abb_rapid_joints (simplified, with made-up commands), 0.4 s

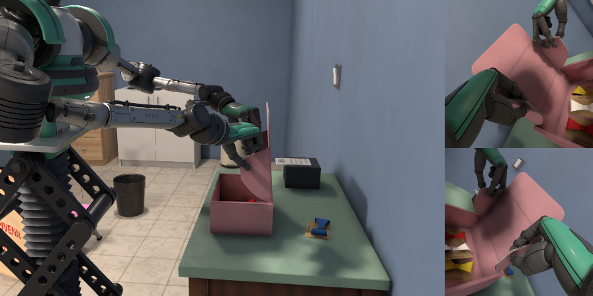R joints 56 64 -74 114 42 -16 22, 508 -113 184, 41 27 -87, 58 66 48, 5, tips 14 34 123, 22 47 124, 6 62 125, -10 42 56, -22 42 51. L joints 45 55 -60 108 68 -22 -14, 525 83 185, 39 -31 -87, -50 72 -48, 3, tips 14 -35 124, 22 -48 124, 6 -58 126, -10 -42 56, -22 -41 51. Torso joints 336. Base. Camera 441 -1029 450, 0 97 -25, 100 0 1
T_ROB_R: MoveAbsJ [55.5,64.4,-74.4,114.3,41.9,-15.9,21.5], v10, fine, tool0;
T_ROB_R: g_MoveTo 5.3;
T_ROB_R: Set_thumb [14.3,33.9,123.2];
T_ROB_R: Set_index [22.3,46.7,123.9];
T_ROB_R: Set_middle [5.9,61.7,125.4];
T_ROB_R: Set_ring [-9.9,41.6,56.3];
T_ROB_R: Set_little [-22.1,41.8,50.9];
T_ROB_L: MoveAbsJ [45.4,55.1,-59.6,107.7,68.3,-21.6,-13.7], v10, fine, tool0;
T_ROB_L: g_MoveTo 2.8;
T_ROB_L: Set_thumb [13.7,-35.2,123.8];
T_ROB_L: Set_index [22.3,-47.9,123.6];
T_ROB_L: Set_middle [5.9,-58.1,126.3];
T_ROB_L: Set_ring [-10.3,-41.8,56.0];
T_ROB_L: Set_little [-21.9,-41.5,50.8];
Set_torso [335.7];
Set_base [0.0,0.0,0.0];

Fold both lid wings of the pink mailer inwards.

T_ROB_R: MoveAbsJ [13.4,55.4,-40.4,118.7,-7.2,-13.2,44.1], v500, fine, tool0;
T_ROB_R: g_MoveTo 0.0;
T_ROB_R: Set_thumb [18.3,41.9,121.2];
T_ROB_R: Set_index [22.3,43.7,122.9];
T_ROB_R: Set_middle [5.9,55.1,122.3];
T_ROB_R: Set_ring [-9.9,43.6,55.3];
T_ROB_R: Set_little [-21.8,41.9,50.5];
T_ROB_L: MoveAbsJ [18.9,50.2,-42.2,112.9,31.3,-10.1,3.8], v300, fine, tool0;
T_ROB_L: g_MoveTo 0.0;
T_ROB_L: Set_thumb [17.7,-44.3,121.8];
T_ROB_L: Set_index [22.4,-45.0,123.7];
T_ROB_L: Set_middle [5.9,-48.0,121.3];
T_ROB_L: Set_ring [-10.6,-42.0,55.8];
T_ROB_L: Set_little [-21.4,-41.5,50.7];
Set_base [-0.1,0.0,0.0];
